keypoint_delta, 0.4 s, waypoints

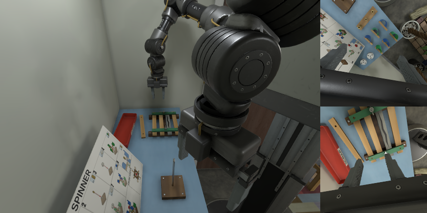R -14 456 843, 4 100 -1, 99 -4 -9, 48. L 81 264 187, 0 100 0, 56 0 -83, 110. Base. Camera 687, 0 53 85, 100 1 0

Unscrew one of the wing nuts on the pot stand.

R540627599512498479471503525 L500500500 B500500500
